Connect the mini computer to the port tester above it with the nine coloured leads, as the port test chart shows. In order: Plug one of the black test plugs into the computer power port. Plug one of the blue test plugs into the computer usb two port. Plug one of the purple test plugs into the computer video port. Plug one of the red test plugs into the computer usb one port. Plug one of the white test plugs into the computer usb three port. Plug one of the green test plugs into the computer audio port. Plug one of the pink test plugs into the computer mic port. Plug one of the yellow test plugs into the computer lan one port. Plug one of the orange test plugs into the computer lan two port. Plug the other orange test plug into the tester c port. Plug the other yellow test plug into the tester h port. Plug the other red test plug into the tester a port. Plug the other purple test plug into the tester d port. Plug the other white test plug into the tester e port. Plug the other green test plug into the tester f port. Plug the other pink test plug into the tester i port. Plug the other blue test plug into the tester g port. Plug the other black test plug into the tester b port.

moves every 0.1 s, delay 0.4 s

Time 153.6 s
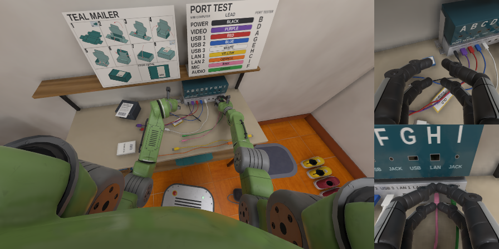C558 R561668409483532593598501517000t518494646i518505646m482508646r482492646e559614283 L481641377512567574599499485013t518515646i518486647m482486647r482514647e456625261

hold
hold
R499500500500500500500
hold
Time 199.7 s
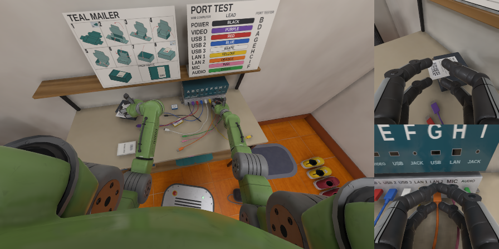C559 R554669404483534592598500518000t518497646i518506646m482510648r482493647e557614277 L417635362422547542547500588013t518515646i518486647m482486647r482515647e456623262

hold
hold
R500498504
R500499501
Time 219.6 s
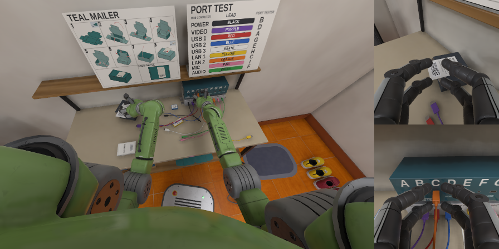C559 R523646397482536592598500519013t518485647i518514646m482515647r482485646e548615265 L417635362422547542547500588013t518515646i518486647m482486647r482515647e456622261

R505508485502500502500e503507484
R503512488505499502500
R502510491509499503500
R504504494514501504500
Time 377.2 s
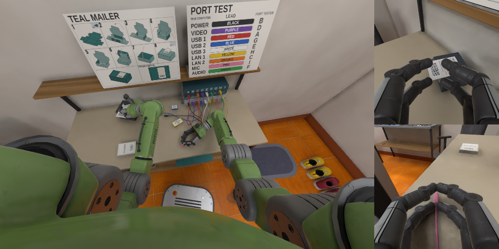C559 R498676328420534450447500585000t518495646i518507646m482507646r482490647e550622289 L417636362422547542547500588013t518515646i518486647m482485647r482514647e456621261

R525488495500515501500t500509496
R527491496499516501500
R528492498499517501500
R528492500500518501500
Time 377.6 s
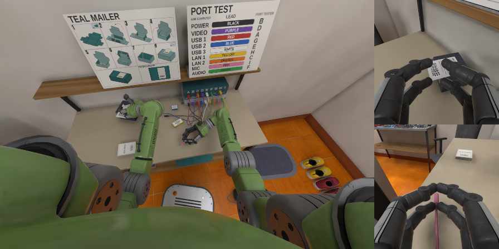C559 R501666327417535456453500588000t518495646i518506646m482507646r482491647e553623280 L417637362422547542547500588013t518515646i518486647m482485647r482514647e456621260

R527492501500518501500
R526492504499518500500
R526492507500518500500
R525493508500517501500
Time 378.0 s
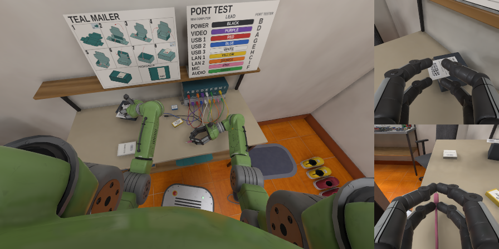C559 R512662327409535478476500597000t518495646i518506646m482507647r482491647e557626266 L417637362422547542547500588013t518515646i518486647m482485647r482514647e456621261

R524492510500517501500
R524492512500518500500
R524492514500518500500
R523492516500518500500
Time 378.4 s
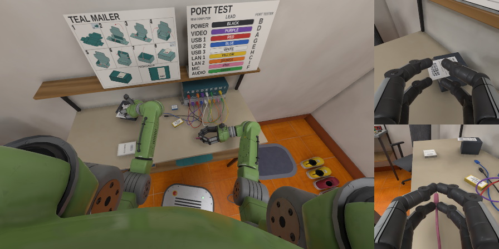C559 R524658330406535504505499600000t518495646i518506646m482507647r482491647e558627255 L417636362422547542547500588013t518515646i518486647m482485647r482514647e456621261

R523492518500518500500
R522492520500519500500
R522492522501519500500
R521492525501519500500
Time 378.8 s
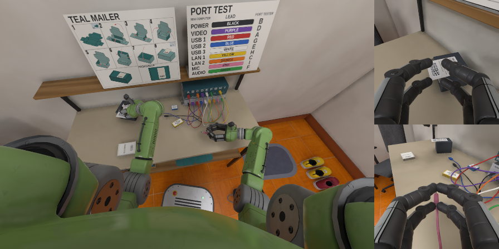C559 R535655336411534529531500595000t518495646i518506646m482507647r482491647e557628249 L417637362422547542547500588013t518515646i518486647m482485647r482514647e456621261

R520492526500518500500
R520491528500518500500
R520491530500519500500
R519492533500519499500
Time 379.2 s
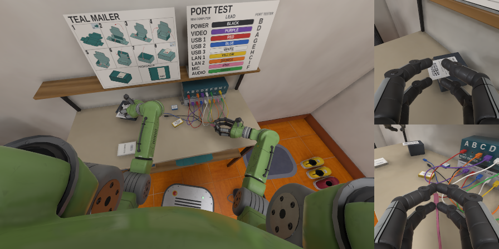C559 R546652346422534553556500583000t518495646i518506646m482507647r482491647e556628246 L417637362422547542547500588013t518515646i518486647m482485647r482514647e456621261

R518492535500519499500
R518492537501519500500
R518491540501519500500
R516491541500519500500
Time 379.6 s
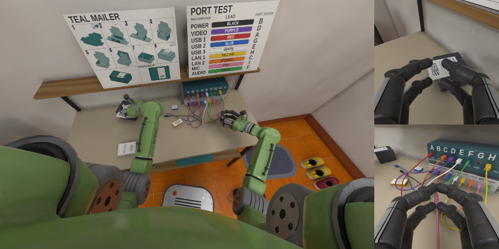C559 R555648359439534572576501565000t518495646i518506646m482507647r482491647e557628247 L417637362422547542547500588013t518515646i518486647m482485647r482514647e456621261

R515492541500518500500
R511499537500515499500
R507507530500511499500
R502514521500506500500
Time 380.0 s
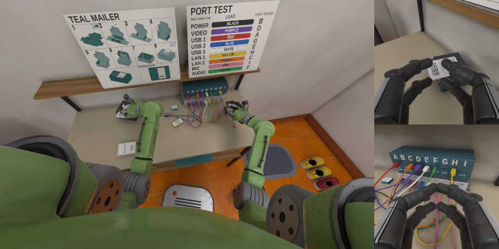C559 R565645377461534586591500541000t518495646i518506646m482507647r482491647e558628253 L417636362422547542547500588013t518515646i518486647m482485647r482514647e456621261

R499515513500503500500
R498510506
hold
R499500499
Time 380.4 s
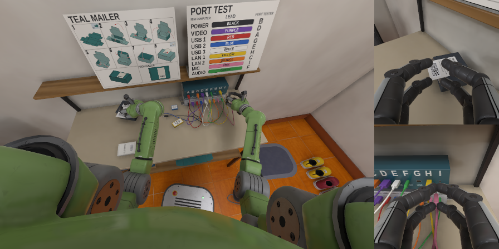C559 R571645393480534592598500521000t518495646i518506646m482507647r482491647e560626262 L417637362422547542547500588013t518515646i518486647m482485647r482514647e456621261

hold
hold
hold
R499500507504500501500
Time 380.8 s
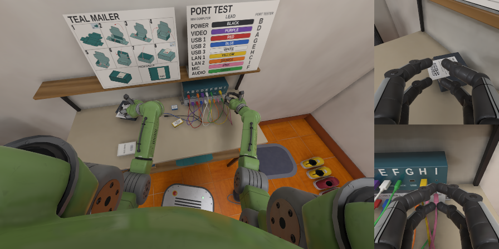C559 R571649397483534592598500518000t518495646i518506646m482507647r482491647e560626265 L417637362422547542547500588013t518515646i518486647m482485647r482514647e455621261

R499501514507500501500
R499501515505500501500
R498500513503500500500
R498500509
R498499506
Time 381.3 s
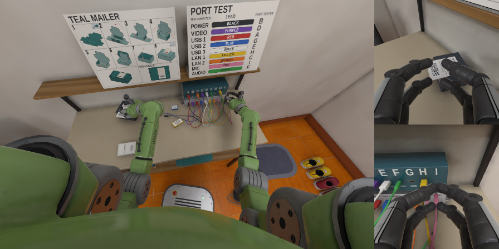C559 R571649398482532593598500518000t518495646i518506646m482507647r482491647e560627266 L417636362422547542547500588013t518515646i518486647m482485647r482514647e456621261

R498499504
R499498504
R499499505
R498498507
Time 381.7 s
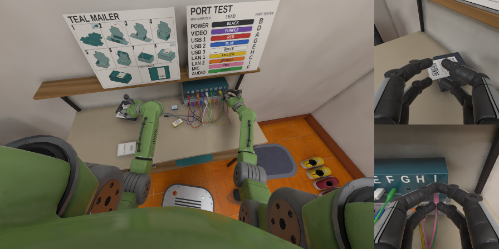C559 R570650404482527595598500519000t518495646i518506646m482507647r482491647e561627271 L417637362422547542547500588013t518515646i518486647m482485647r482514647e455621261

R498498509
R498499509
R497498511
R497498513m500485493
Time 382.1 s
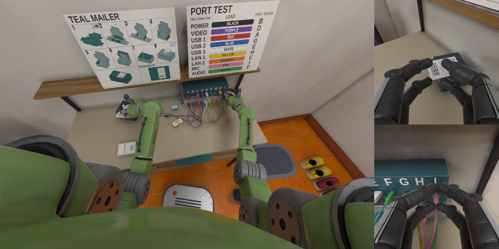C559 R570650407482527595598500518000t518495646i518506646m482507647r482491647e561627273 L417636362422547542547500588013t518515646i518486647m482485647r482514647e456621261

hold
hold
R499498506
R499499503
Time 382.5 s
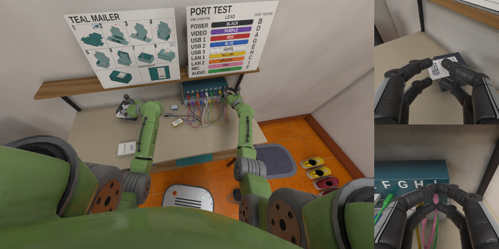C558 R569650410482527594598500519000t518495646i518506646m482506646r482491646e561626277 L417636363422547542547500588013t518515646i518486647m482485647r482514647e455621262

R499499503
hold
hold
R500500500500500500500
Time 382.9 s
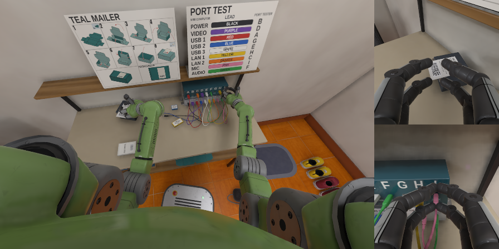C558 R569650410482528594598500519000t518495646i518506646m482505646r482491646e561625277 L417636363422547542547500588013t518515646i518486647m482485647r482514647e455621262

hold
hold
hold
R500499499
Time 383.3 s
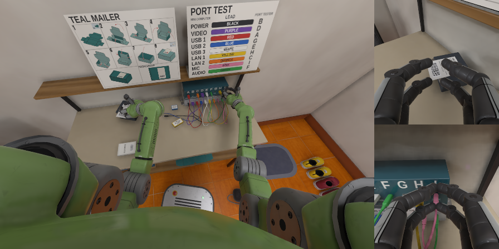C558 R569650410482528594598500518000t518495646i518506646m482505646r482491646e561626276 L417636363422547542547500588013t518515646i518486647m482485647r482514647e455621262

hold
hold
hold
hold
Rt500507496i500489494m500489494r500513494
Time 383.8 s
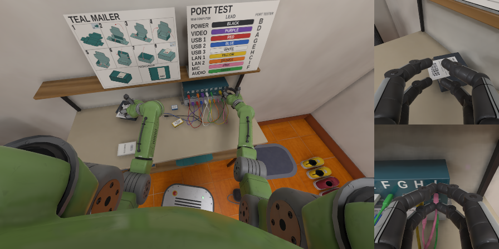C559 R569650409482528594598500518000t518495646i518506646m482505646r482492646e561626275 L417637362422547542547500588013t518515646i518486647m482485647r482514647e456621261

Rt500500499i500497498m500498498r500505498
Rt500493500i500506500m500506500r500497500
Rt500491501i500508501m500508501r500494500
Rm500509501r500493500
Rm500505501
Rm500502500r500495500
Rr500496501
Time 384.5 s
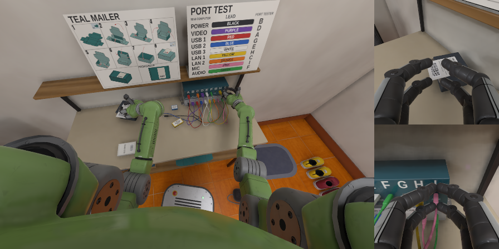C559 R569650409482528594598500519000t518493646i518507645m482507646r482491646e561626275 L417636362422547542547500588013t518515646i518486647m482485647r482514647e456621261

hold
hold
R499497497501500500500
R500493495r500498501
R502485488
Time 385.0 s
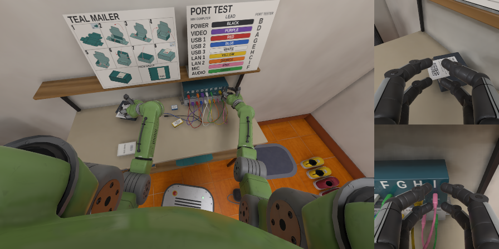C559 R569650409482528594598500518012t518486647i518514646m482515647r482485646e561626275 L417636362422547542547500588013t518515646i518486647m482485647r482514647e455621261

R504476479r500501500
R507475475500501501500
R511479476500502501500r500502500
R520487479498505501500
R530494482496509501500r500501500
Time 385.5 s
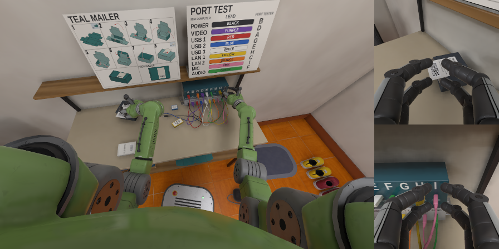C559 R570647406482527595598499518012t518486647i518514646m482515647r482483647e561626272 L417637362422547542547500588013t518515646i518486647m482485647r482514647e455621260

R538499483495512502500
R542501482494513502500
R544502480493514502500
R545501479494515502500
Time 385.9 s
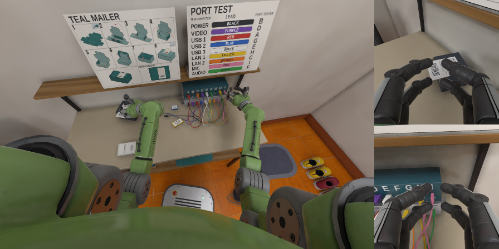C559 R575638396486528595599501514012t518486647i518514646m482515647r482485647e560625264 L417636362422547542547500588013t518515646i518486647m482485647r482514647e456621261

R545501480494515502500
R545501480493515502500
R545501480493514502500
R545502481493514502500
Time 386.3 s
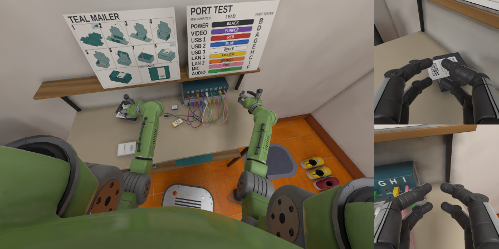C559 R594639388503537593600504495013t518486647i518514646m482515647r482485647e561623259 L417637362422547542547500588013t518515646i518486647m482485647r482514647e455621261

R545501481493515502500
R545502480493515502500
R545501480494515502500
R545501481494515501500
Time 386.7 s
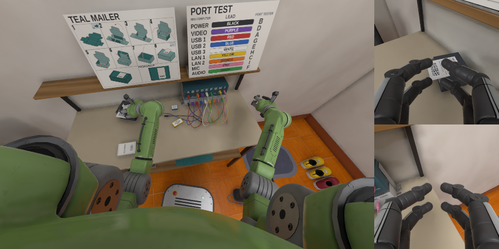C559 R614640379521546586596506473013t518486647i518514646m482515647r482485647e563620259 L417636362422547542547500588013t518515646i518486647m482485647r482514647e456621261

R545500481493515501500
R545501481493514502500
R542501482493514502500
R538501483494513502500
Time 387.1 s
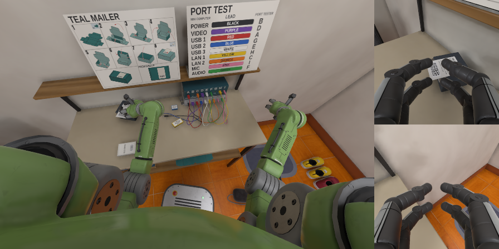C559 R635641371537555575588506453013t518486647i518514646m482515647r482485647e568617261 L417636362422547542547500588013t518515646i518486647m482485647r482514647e455621261

R531500486496510501500
R522500490497507501500
R513499493497505500500
hold
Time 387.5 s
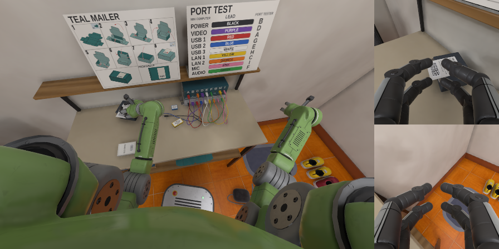C559 R655643362549563560576503435013t518486647i518514646m482515647r482485647e575613266 L416636362422547542547500588013t518515646i518486647m482485647r482514647e455621261

hold
hold
hold
hold
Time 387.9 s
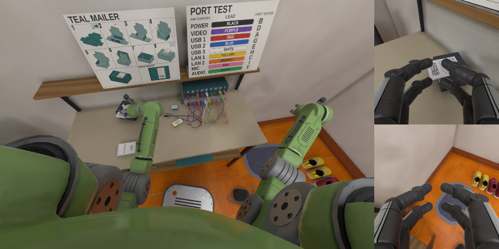C559 R666643357555567551568501426013t518486647i518514646m482515647r482485647e579610269 L416636362422547542547500588013t518515646i518486647m482485647r482514647e455621261

R498499500
hold
hold
hold
B502495501
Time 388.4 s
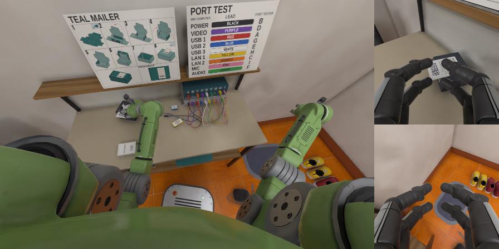C559 R666643357555567550567500426013t518486647i518514646m482515647r482485647e580610269 L416636362422547542547500588013t518515646i518486647m482485647r482514647e455621261

B506483501
B510470502
B513460502
B514458502
